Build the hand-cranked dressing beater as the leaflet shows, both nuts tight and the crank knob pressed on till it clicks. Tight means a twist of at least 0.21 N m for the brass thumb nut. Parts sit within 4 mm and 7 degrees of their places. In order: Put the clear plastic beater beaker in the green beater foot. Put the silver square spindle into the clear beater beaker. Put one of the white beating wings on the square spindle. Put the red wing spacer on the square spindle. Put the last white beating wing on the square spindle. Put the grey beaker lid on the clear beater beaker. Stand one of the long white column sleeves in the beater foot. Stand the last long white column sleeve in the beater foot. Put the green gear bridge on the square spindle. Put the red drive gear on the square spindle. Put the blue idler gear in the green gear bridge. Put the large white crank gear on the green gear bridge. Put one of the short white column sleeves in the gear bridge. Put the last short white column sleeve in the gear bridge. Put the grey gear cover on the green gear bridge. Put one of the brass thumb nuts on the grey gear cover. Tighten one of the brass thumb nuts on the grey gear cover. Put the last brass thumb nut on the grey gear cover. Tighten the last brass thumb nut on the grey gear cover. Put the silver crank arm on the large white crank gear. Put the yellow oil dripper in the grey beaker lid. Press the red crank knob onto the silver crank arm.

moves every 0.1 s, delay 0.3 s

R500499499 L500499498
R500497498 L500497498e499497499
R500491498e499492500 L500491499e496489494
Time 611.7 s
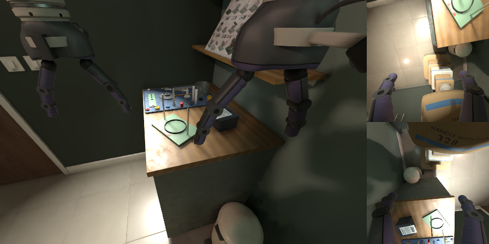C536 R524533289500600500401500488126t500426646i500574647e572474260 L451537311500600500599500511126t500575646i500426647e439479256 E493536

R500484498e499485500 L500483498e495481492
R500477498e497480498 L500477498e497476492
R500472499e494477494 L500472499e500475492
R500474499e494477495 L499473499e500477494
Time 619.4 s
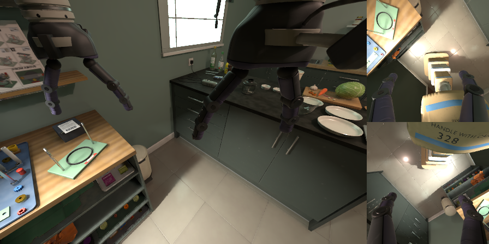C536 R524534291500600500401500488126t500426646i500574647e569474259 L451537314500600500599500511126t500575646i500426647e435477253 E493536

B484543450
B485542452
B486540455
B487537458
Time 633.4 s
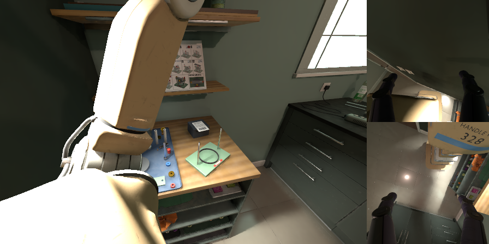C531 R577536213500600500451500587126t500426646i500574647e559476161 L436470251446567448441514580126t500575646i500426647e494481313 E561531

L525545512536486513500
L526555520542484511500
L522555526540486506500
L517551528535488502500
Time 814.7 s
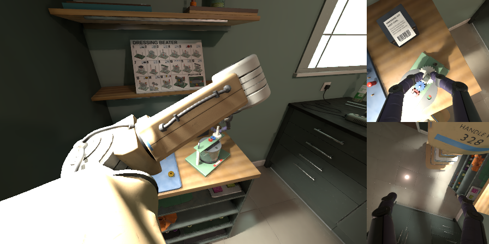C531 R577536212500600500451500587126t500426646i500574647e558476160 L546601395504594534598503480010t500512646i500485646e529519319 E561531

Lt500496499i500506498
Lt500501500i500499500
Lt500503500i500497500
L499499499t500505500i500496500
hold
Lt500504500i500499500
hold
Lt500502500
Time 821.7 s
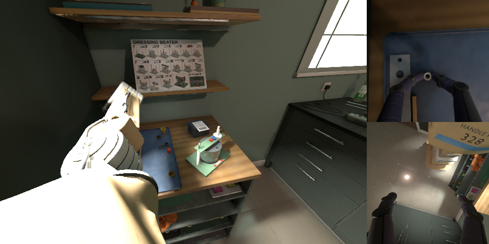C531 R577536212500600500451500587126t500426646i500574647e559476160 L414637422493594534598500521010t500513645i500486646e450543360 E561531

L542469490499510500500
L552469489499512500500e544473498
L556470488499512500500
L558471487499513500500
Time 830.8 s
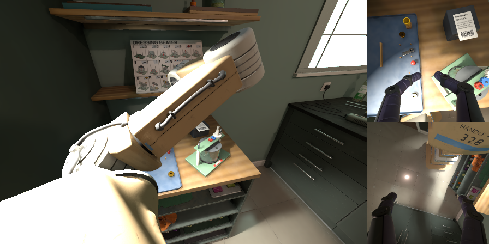C531 R577536212500600500451500587126t500426646i500574647e558476160 L492597387491594533596499528026t500522646i500479646e524510320 E561531

L444520470500469501500e491510522
L446519469499470501500
L446520466499470501500
L448519465500471500500
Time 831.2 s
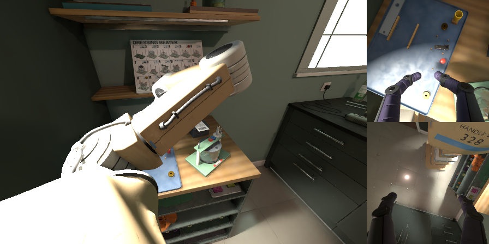C531 R577536213500600500451500587126t500426646i500574647e558476160 L467606376477594525572499569026t500522646i500479646e521514328 E561531

L450519464500472500500
L450519461500472501500e468517533
L452518460500473501500
L454517459499474500500
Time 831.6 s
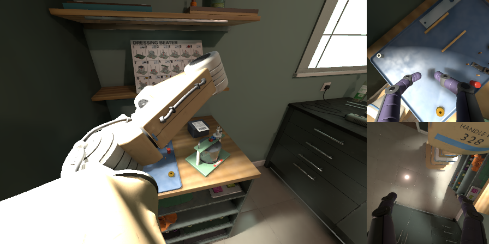C531 R577536213500600500451500587126t500426646i500574647e559476160 L444615360469594512535500594026t500522646i500479646e511521343 E561531

L457517458500476500500
L463516460500479501500
L473514467500484501500
L482510477500490501500
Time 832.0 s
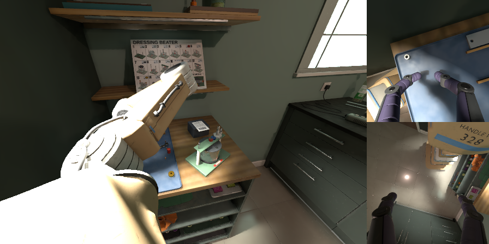C531 R577536213500600500451500587126t500426646i500574647e559476160 L424624343467594499497500600026t500522646i500479646e491529357 E561531

L491505488500495500500
hold
hold
hold
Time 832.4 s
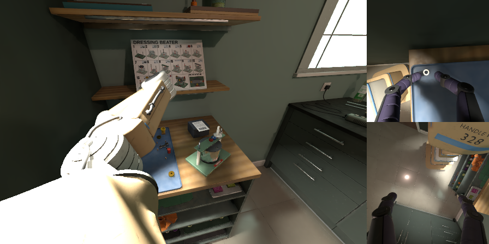C531 R577536212500600500451500587126t500426646i500574647e559476160 L415629333467594493479500598026t500522646i500479646e479535361 E561531

L499507498
L499515497
L499517497500499500500
L499513498
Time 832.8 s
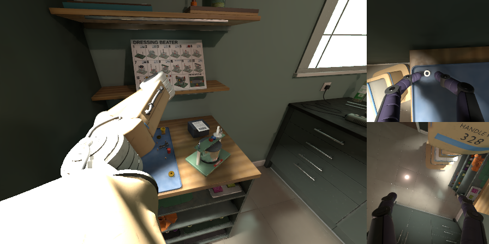C531 R577536213500600500451500587126t500426646i500574647e559476160 L415630333467594493479500598026t500522646i500479646e478536361 E561531

L500507499
L500501499
hold
Lt500496500i500505500
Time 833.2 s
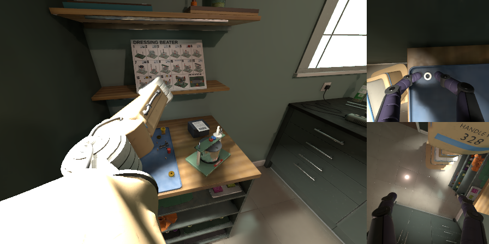C531 R577536213500600500451500587126t500426646i500574647e559476160 L415637332467594492479500598026t500522646i500479646e477540362 E561531

hold
hold
Lt500496500i500505500
Li500505500
Lt500496500i500505500
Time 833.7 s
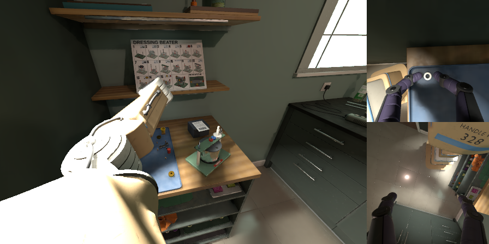C531 R577536213500600500451500587126t500426646i500574647e559476160 L415637332467594492479500598019t500518646i500482647e477540362 E561531

Lt500501501i500501500
Lt500497499i500506498
Lt500493497i500512495
Lt500489495i500516493
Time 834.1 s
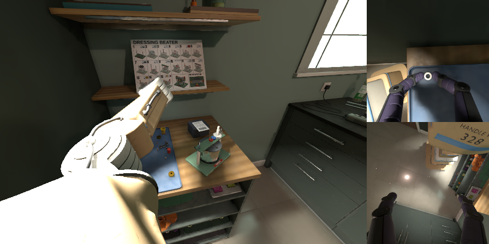C531 R577536213500600500451500587126t500426646i500574647e559476160 L415637332467594492479500598013t500515646i500486647e477540362 E561531

hold
Lt500489496
hold
hold
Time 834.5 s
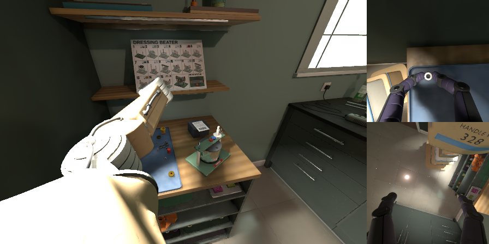C531 R577536213500600500451500587126t500426646i500574647e559476160 L415637332467594492479500598010t500514645i500487646e477540362 E561531

L504490503t500490496i500515493
L510481509
L522479519500501501500
L534480527500502500500
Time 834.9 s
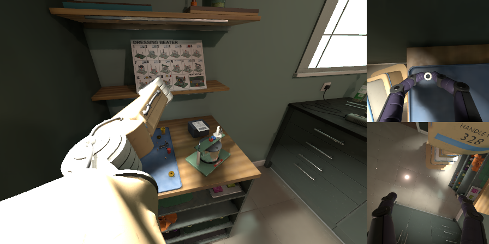C531 R577536213500600500451500587126t500426646i500574647e559476160 L415636332467594492479500598010t500514645i500487646e478539362 E561531

L543479530500502500500
L546480529500502500500e550476470
L548479528500503500500e547475465
L548479525500503500500e539478464
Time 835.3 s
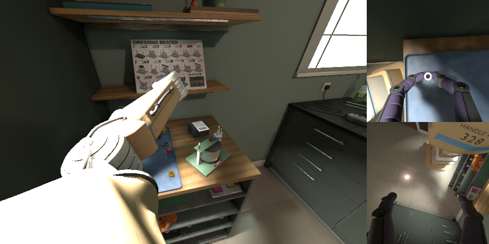C531 R577536213500600500451500587126t500426646i500574647e559476160 L427628342466594493480500598010t500514645i500487646e498530354 E561531

L551478524500504500500
L552478521500504499500
L554478519500504499500
L553478517500504500500
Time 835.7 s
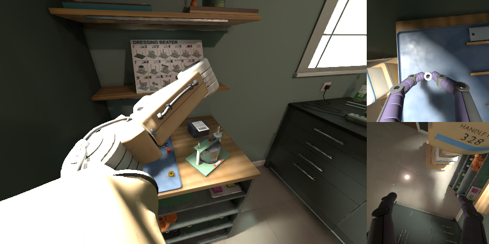C531 R577536212500600500451500587126t500426646i500574647e559476160 L448619355465594495485500599010t500514645i500487646e516520338 E561531

L553477515500504500500
L554477513499504499500e506485476
L555477512499505499500e502485480
L554478511500505499500e501488484
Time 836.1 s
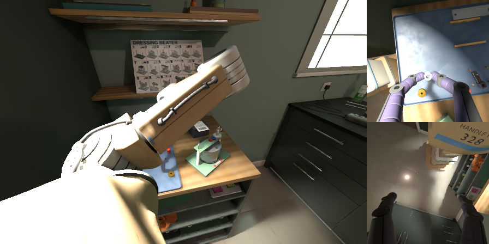C531 R577536213500600500451500587126t500426646i500574647e559476160 L472610363465594497491500600010t500514645i500487646e524514323 E561531

L554479508500505499500e500492490
L556480507500505499500e498493495
L552483505500504500500e496494500
L547486503500504499500
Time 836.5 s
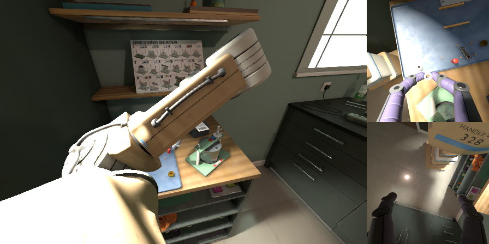C531 R577536212500600500451500587126t500426646i500574647e558476160 L496600369465594499498500600010t500514645i500487646e525509316 E561531

L536493501500503499500
L524499500500502499500
L511502500
hold
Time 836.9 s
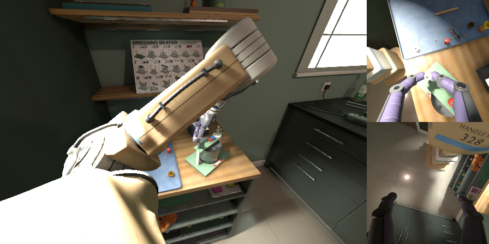C531 R577536212500600500451500587126t500426646i500574647e558476160 L518594371465594502505500600010t500514645i500487646e524507316 E561531

L499499499
hold
hold
L497499499
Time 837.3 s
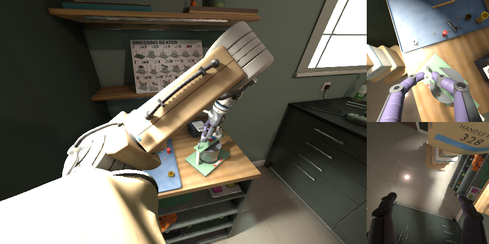C531 R576536212500600500451500587126t500426646i500574647e558476160 L523594371465594502506500600010t500514645i500487646e524508317 E561531

L494500499
L493500499
L494500499
L494501499
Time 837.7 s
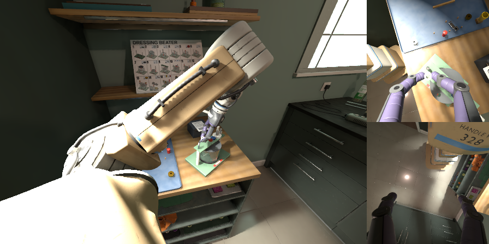C531 R577536212500600500451500587126t500426646i500574647e558476160 L522595371465594502506500600010t500514645i500487646e524508317 E561531

L494501499
L495502499
L496502499
L497502499
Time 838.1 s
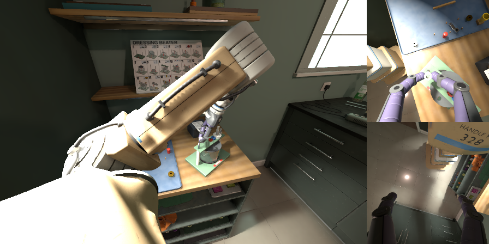C531 R577536212500600500451500587126t500426646i500574647e558476160 L520595371466594502506500600010t500514645i500487646e524508316 E561531

L499503499
L499504499
L499504499
L499504499
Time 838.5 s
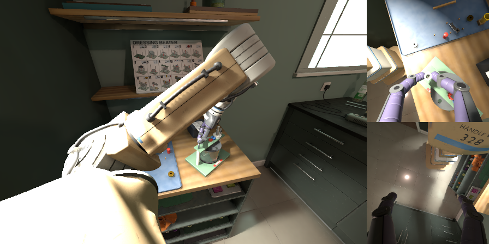C531 R577536212500600500451500587126t500426646i500574647e558476160 L519597371465594502506500600010t500514645i500487646e525509317 E561531

L499504499
L499504498
L499504498
L499503499
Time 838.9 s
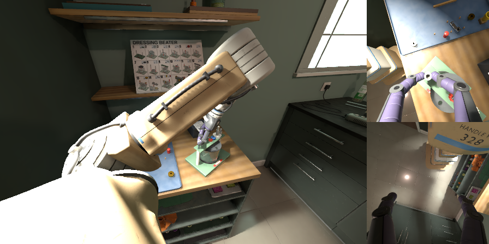C531 R577536212500600500451500587126t500426646i500574647e558476160 L519599371466594502506500600010t500514645i500487646e525510317 E561531

L500504499
L500506499
L499496499i500514495
hold
